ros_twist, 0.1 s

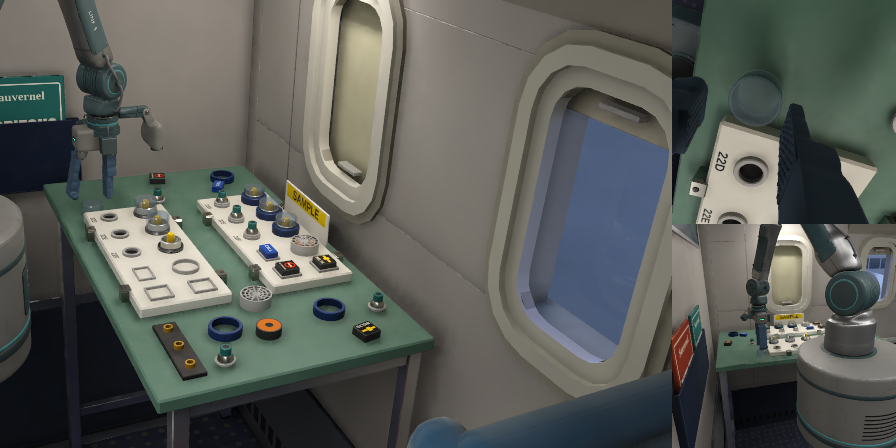R 374 234 52, 0 0 -100, 100 5 0, 58. Base. Camera -18 -1403 755, 47 78 -41, 88 -47 9

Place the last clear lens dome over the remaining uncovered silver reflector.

twist: {linear: {x: -0.002, y: 0.010, z: -0.021}, angular: {x: 0.00, y: 0.00, z: 0.00}}
gripper: {position: 0.058}
cmd_vel: {linear: {x: 0.000, y: 0.000}, angular: {z: 0.00}}
